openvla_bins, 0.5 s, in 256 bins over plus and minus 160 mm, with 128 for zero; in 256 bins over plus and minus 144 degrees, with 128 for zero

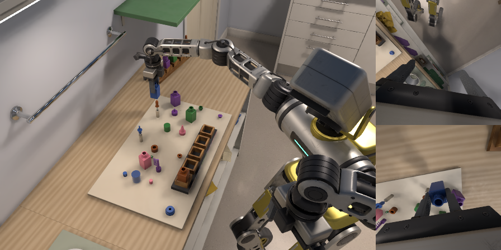R -149 -168 1445, -2 71 71, 32 -66 67, 35. L 207 234 667, -1 71 71, 35 66 -66, 110. Base. Camera 1837, 1 -71 -70

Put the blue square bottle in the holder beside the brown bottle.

154 150 62 128 129 128 56 128 128 128 128 128 128 255 128 128 128
